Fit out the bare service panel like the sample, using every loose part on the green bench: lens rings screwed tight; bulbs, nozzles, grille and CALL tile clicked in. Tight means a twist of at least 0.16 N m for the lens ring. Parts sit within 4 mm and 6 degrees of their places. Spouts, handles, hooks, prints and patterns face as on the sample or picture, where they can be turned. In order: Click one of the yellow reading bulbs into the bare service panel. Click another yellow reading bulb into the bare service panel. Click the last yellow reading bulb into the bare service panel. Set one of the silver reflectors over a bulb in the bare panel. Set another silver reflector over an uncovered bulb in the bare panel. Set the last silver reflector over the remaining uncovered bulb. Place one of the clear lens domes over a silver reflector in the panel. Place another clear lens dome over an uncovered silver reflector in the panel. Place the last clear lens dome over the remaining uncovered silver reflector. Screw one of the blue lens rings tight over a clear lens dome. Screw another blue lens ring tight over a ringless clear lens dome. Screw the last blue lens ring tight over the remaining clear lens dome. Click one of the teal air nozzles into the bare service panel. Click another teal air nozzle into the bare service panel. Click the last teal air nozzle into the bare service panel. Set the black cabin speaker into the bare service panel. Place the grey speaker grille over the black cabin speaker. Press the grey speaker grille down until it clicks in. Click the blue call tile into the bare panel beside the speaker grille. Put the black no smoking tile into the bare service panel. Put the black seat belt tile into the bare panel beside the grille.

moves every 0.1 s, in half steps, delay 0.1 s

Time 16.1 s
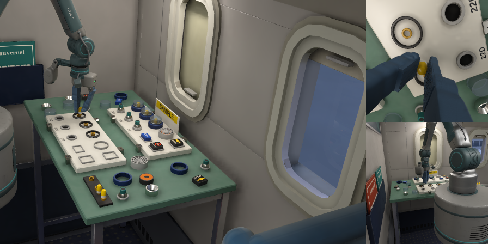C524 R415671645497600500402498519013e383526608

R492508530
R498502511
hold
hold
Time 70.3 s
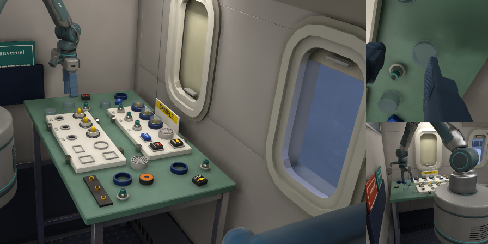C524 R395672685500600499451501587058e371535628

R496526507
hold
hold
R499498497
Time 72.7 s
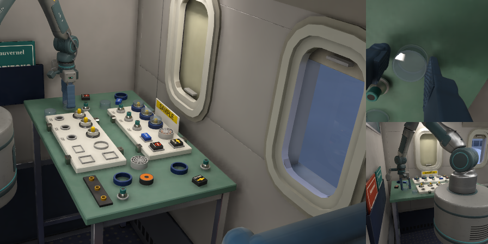C524 R394683686500600500452500588045e373541634

hold
hold
R499478497
R502456492
R515432472
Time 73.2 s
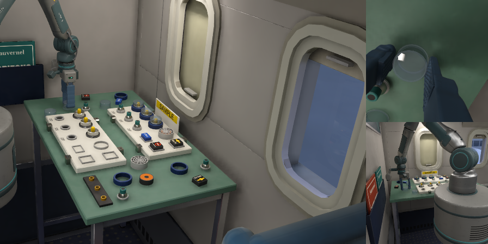C524 R394681686500600500452500588045e372539632

R531426444
R548436417
R555454400
R558472395
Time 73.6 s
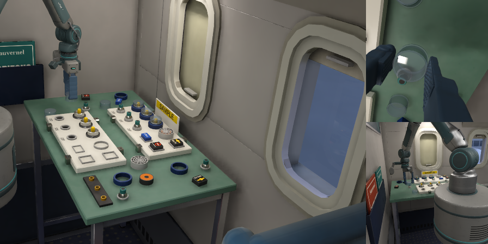C524 R401668674500600500452500588045e374528619

R555484400
R543500421
R527512446
R513512473
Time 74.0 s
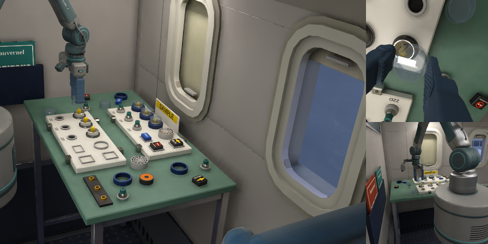C524 R411666656500600501452499588045e378525611

hold
hold
hold
R497500501
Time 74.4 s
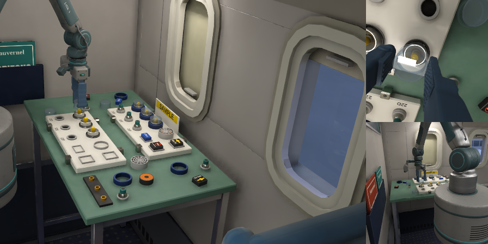C524 R412667654500600500452500588045e379526611

R497504501
R497512501
R498520499
R499526497
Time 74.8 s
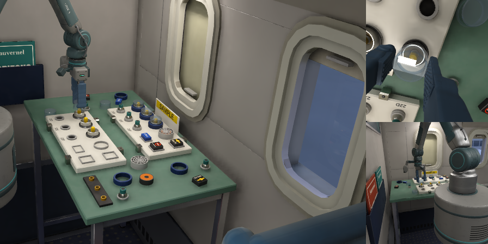C524 R412669655500600500452500588045e380527612

R499524497
R499520497
R499514497
hold
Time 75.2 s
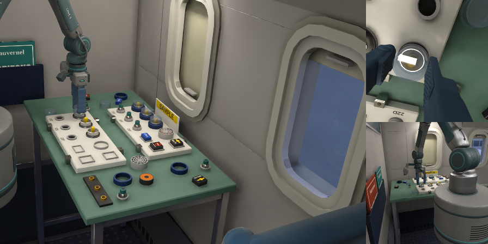C524 R412675655500600500452500588045e382529615

R499500497
hold
hold
R499498497500500500508
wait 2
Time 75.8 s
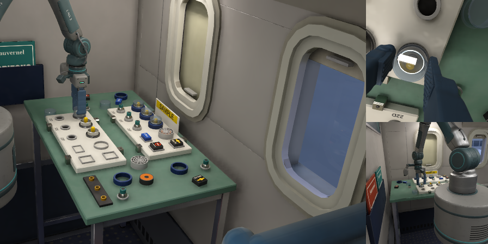C524 R412675655500600500452500588045e382530615

hold
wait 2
R498496499
R497496501
hold
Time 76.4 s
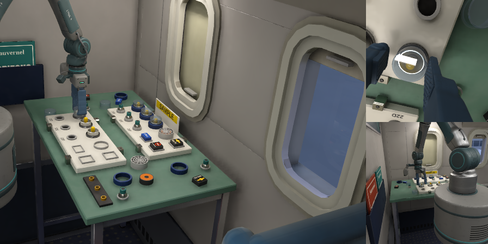C524 R412675655500600500452500588053e382530615

hold
R500498500
hold
hold
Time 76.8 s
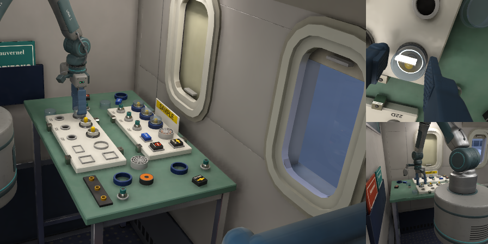C524 R412675655500600500452500588053e382530615

R499478497
R501460503502504501505
R517448528502516501500
R534454555500530500500
